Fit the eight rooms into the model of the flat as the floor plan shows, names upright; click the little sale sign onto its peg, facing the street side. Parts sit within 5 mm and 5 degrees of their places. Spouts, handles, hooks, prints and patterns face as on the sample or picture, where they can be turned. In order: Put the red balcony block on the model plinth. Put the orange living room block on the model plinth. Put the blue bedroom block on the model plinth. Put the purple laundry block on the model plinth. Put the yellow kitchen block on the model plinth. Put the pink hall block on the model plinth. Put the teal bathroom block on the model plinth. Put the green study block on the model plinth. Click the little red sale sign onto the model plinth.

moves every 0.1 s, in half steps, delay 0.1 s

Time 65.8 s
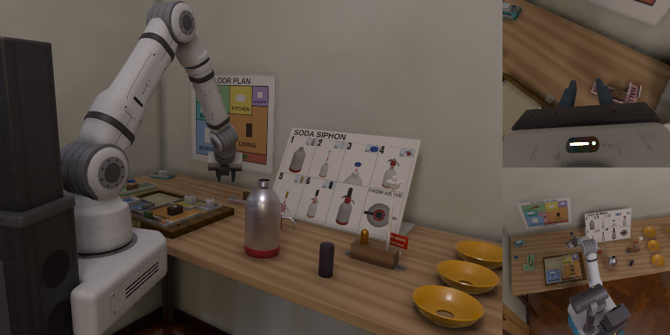C512 R486588588504574567600500493037e455470501

R558504485496538499500
R558504483496538499500
R549506482496532499500
R539510483496526501500
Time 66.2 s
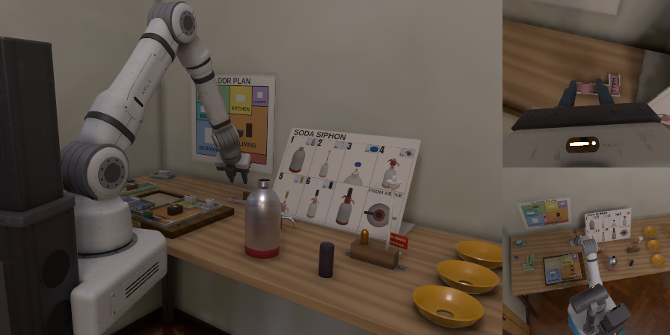C512 R497589585521576562595500468037e455471501

R524516490
R511518496500506500500
R504514499
R500508500
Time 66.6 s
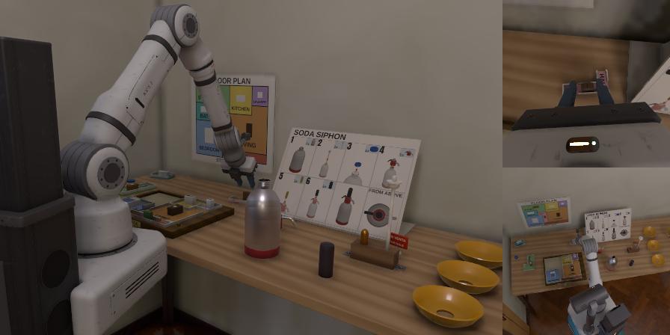C512 R501592583526577559592500460037e457472502

hold
hold
hold
R501514502
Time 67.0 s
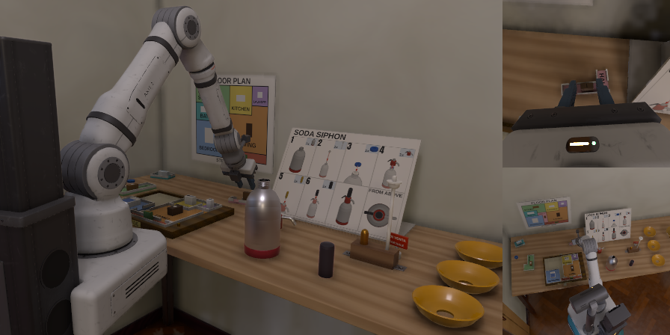C512 R501593583526577559591500460037e457473503

R502530506
R503540508
R504536507500502500500
R503524503
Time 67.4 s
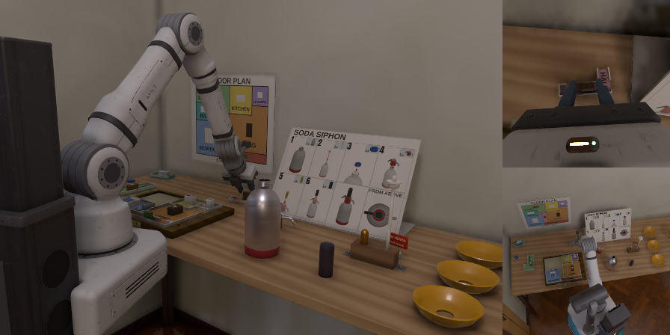C512 R502599584526577558591500459037e460477507

R501514504
hold
R500502500
hold
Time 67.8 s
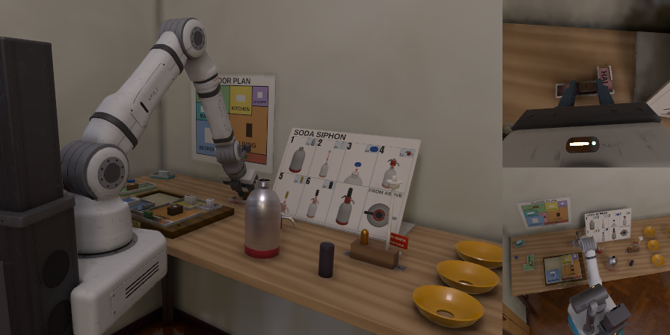C512 R502601585527577558591500459037e460478508

R499500498500500500463
hold
R500498500
hold
hold
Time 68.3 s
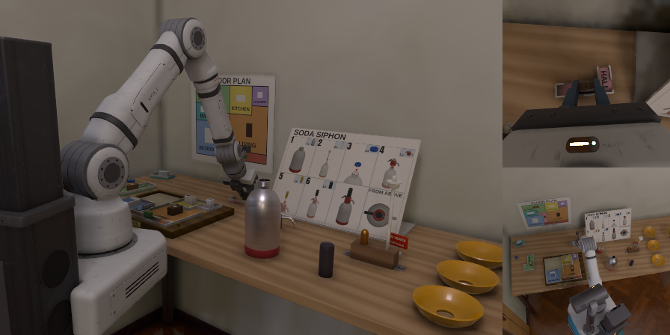C512 R502601585527577558591499459027e460478508

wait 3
R500482500
R500464500
R500454500
R499460498
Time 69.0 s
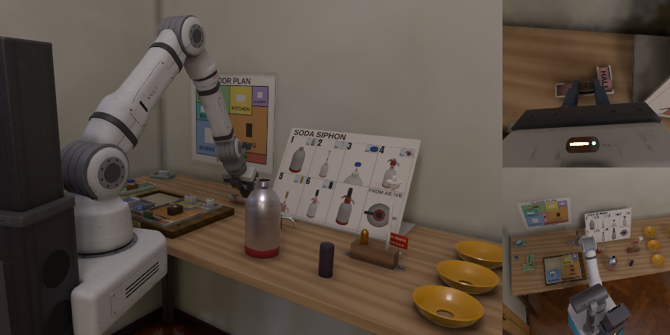C512 R502598585527577558591499459027e459476507

R500474500
hold
hold
hold
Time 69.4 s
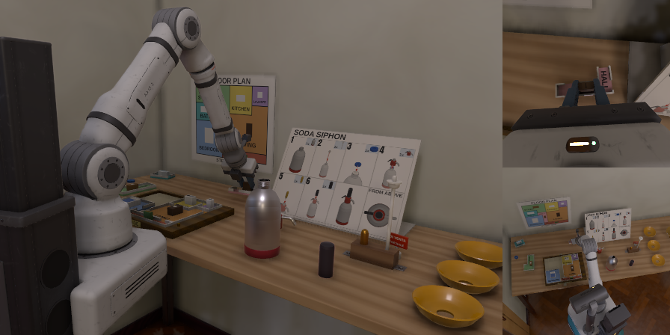C512 R502592585527577558591500459027e457473504

R489494506500496500500
R475490513500490500500
R445490525500480500500
R420492533500472500500
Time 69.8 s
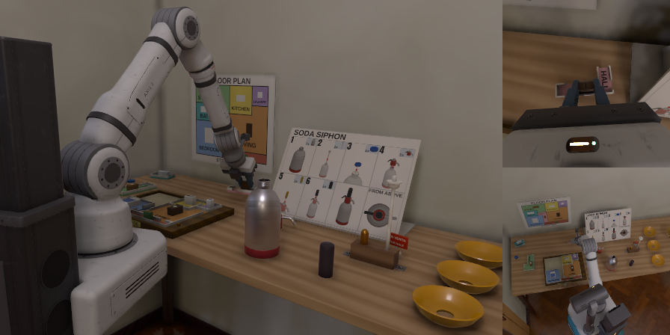C512 R500592586525577559592499461027e456473504

R403494537500464500500
R397494533500462500500
R398494522500460500500
R399494515501460502500
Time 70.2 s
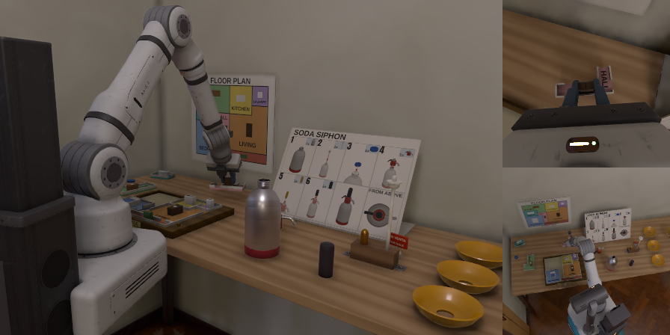C512 R480590593510577563599499486027e449471505

R406494504501458502500
R410494496501458502500
R413494485500460500500
R418494475500460500500
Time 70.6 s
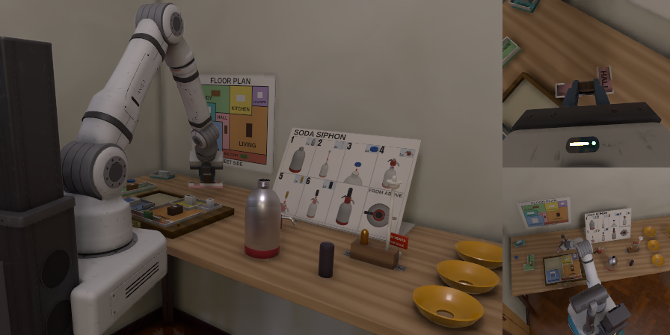C512 R463589594493577564599499511027e446470505

R423494465500460500500
R427494457500458500500
R430494448500460500500
R433492438499460503500
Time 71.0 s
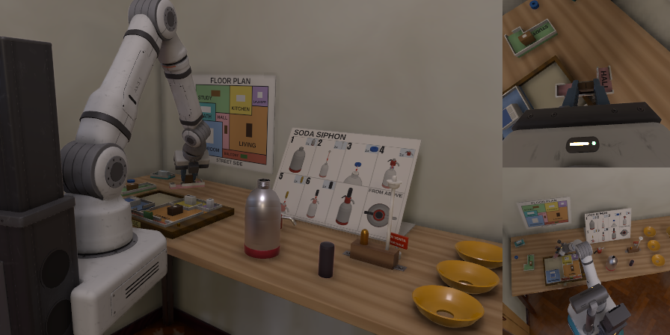C512 R447588588477577559592499538027e443467503

R438494428499460503500
R441494419500458500500
R447498410500460500500
R451502405500460500500
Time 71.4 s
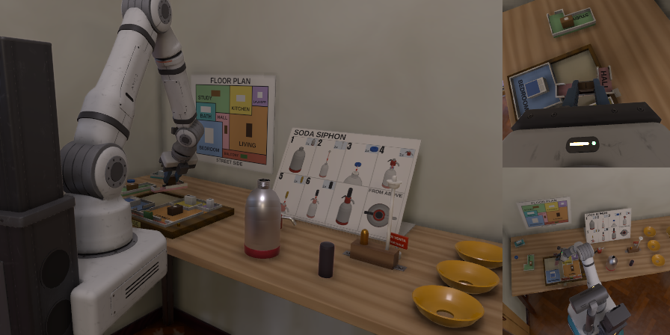C512 R435587574461577551578499562027e441464497

R460508408498466501500
R469516422498472501500
R482522453498484501500
R494528481500492500500
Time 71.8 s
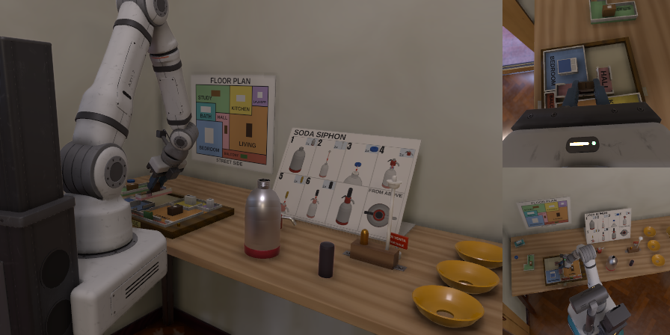C512 R426588556450577540561499579027e440461493

R499522498
R500512500
R500504500
hold
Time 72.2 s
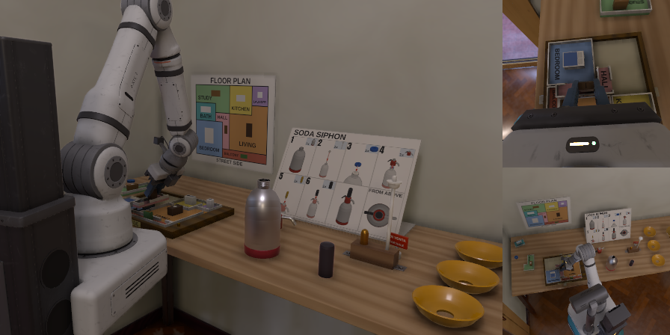C512 R425593554448577538559499581027e441463496

R500500500
hold
hold
R501502502
R501504502
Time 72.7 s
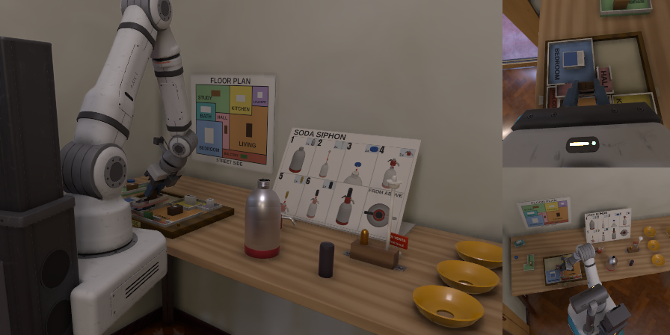C512 R425593554449577538559499581027e441463496

R501510502
R500514500
R500518500
R500516500
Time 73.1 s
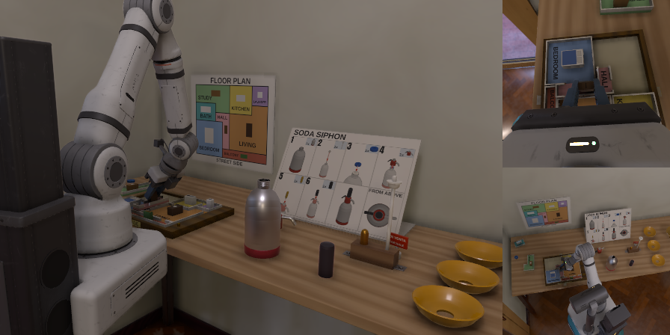C512 R425595554448577538559499581027e442464498

R501514496
R500512494
R500510494
R499506498
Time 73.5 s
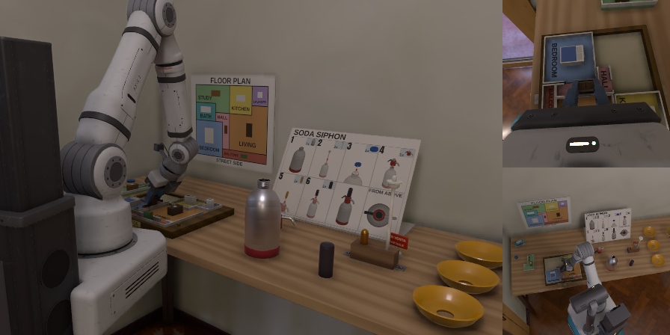C512 R425598553448577538559499581027e443466500

hold
hold
hold
R502500499500500500510
hold
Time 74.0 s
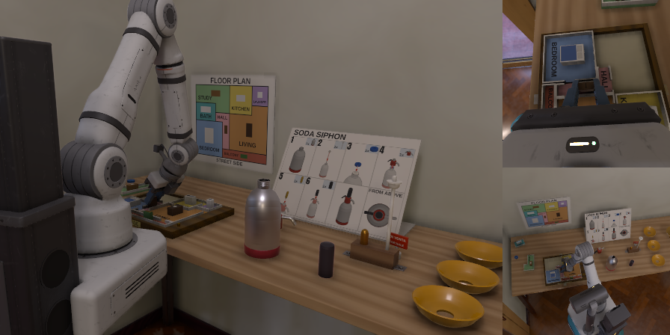C512 R425598553449577538559499581027e443467501

hold
hold
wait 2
R498474501
R499450504502502499500
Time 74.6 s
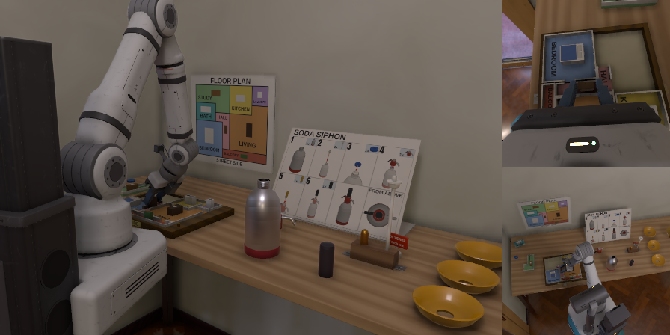C512 R425598553448577538559499581037e444467501

R505434521506504494500
R510442547509510489500
R515462582510516486500
R516484604508524485519
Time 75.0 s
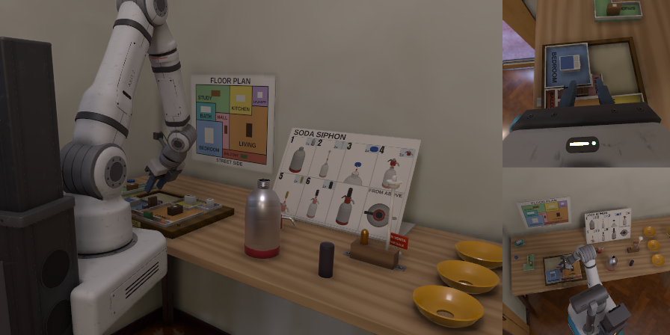C512 R426588557453578542561494579037e439461492

R519500618504528486500
R516504621502530487500
R511506621502532489500
R507506620505532490500
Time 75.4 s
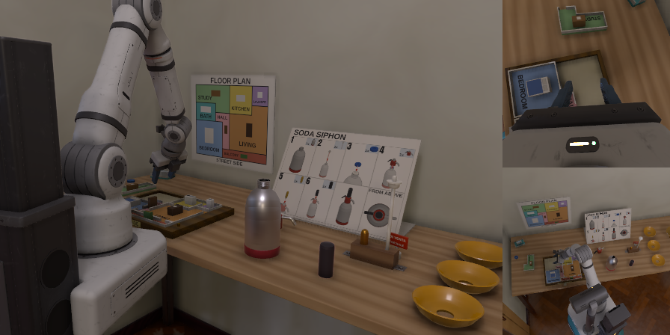C512 R430586583471580552575485565056e434465501

R502508620506534494500
R500508618507534496500
R495508618507536496500
R492506619508536497500
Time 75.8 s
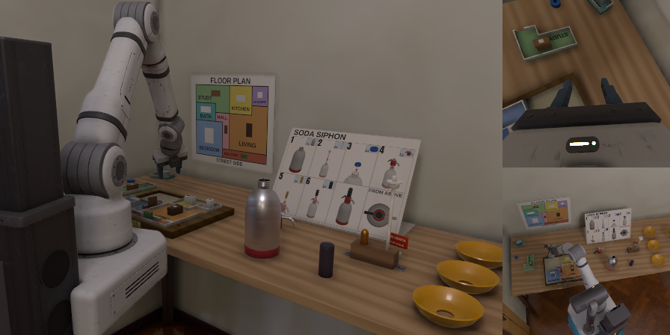C512 R430588606487579560587479546056e429473513

R485504619508536499500
R481504618511536501500
R476502618511536502500
R472502617514538504500
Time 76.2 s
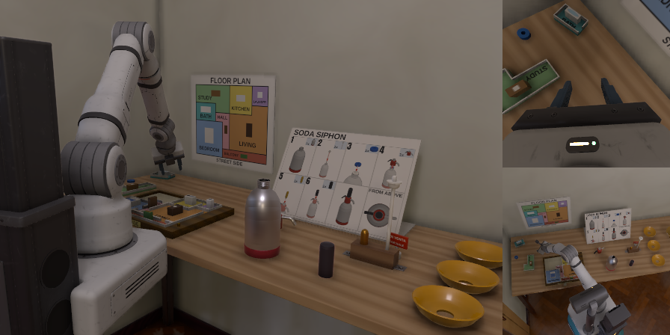C512 R428589627502576565594477525056e425481521

R469502616515538506500
R464504613515536508500
R461504608518534509500
R459504603521534512500
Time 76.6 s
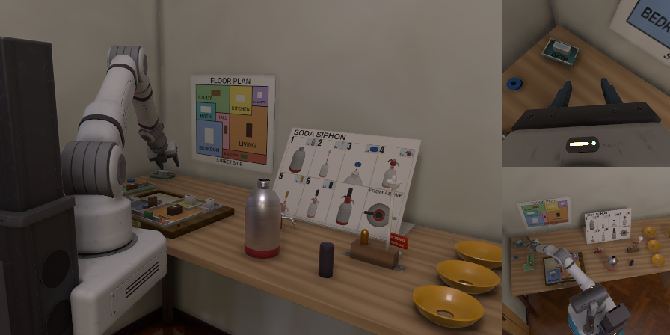C512 R422589649516570570598480498056e417496533

R457506597522532514500
R457508592522530514500
R463512578522526514500
R468514561519520513500
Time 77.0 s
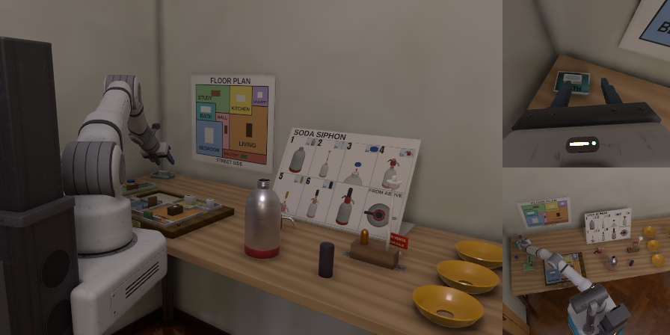C512 R413590669526562574596490474056e409516542

R481518536511512509500
R491522518
R497518505
R501510502502500499500
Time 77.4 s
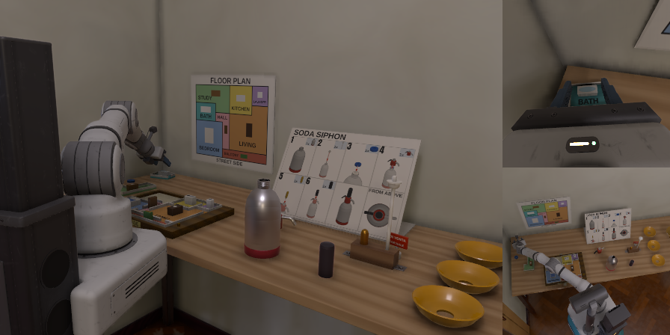C512 R409594678530558576593499464056e406532546

R500504500
hold
hold
hold
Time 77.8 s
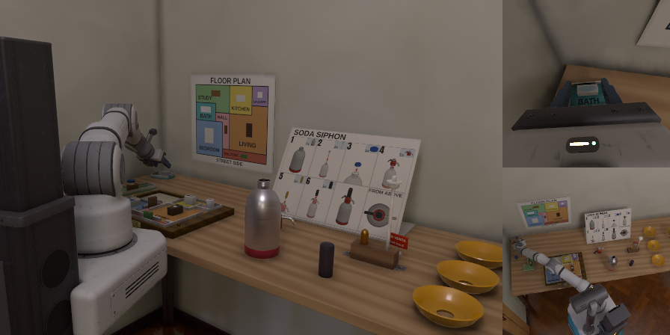C512 R409595678530557576593499464056e406534546

hold
hold
hold
R502498499
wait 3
R501514504
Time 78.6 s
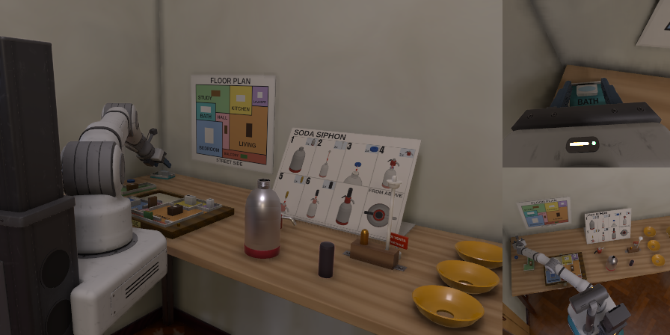C512 R409595678530557576593499464056e406533546

R504528507
R506540511
R505536509
R502526506
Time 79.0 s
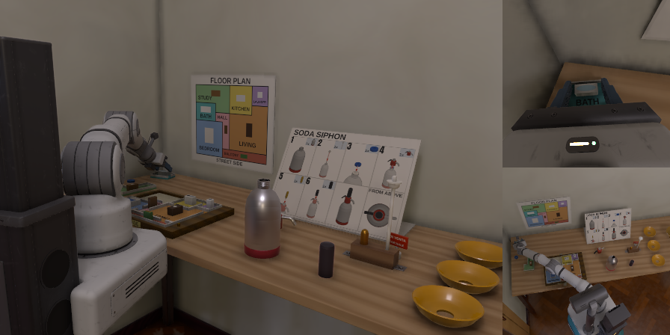C512 R410601679530557576593499464056e406539547

R501514504
hold
hold
hold
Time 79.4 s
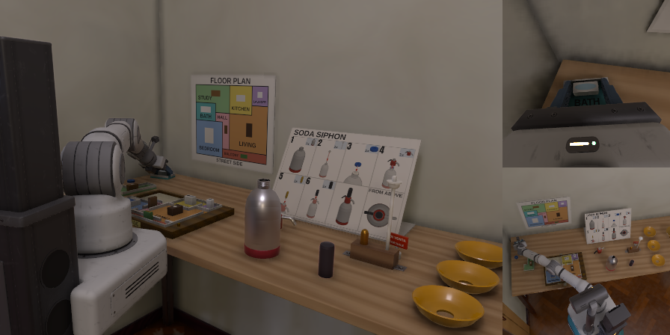C512 R410603680530557576593499464056e407545547

R500500500500500500460
R500500500500500500460
R500500500500500500460
R500498500500500500490
R500498500500500500490
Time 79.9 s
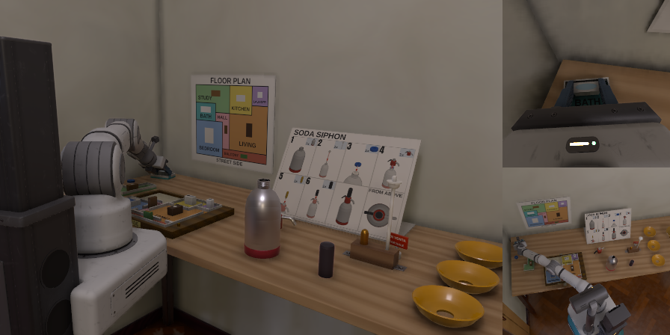C512 R410604680530557576593499464045e407545547

R500498500500500500490
hold
hold
R499500498
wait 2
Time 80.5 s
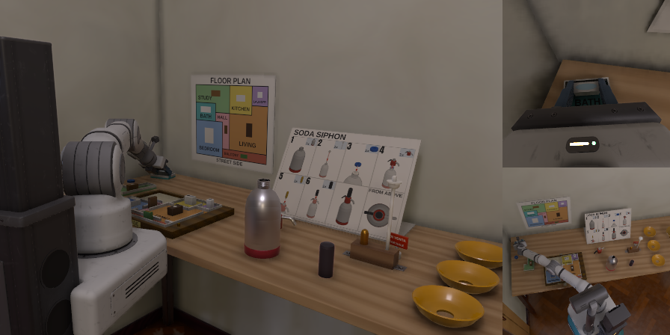C512 R410604680530557576593499464045e407545547

hold
R500482500
R500464500
R500452500
R500458500
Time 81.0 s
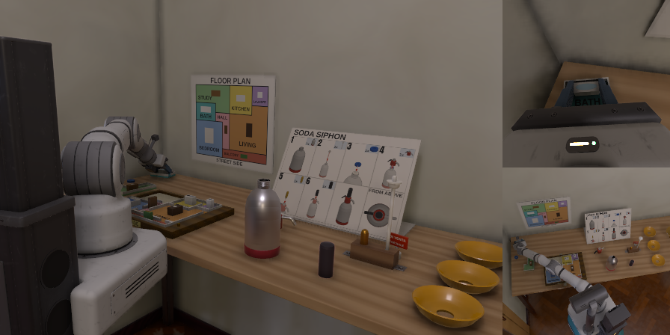C512 R410600680530557576593499464045e407542547

R500474500
hold
hold
hold
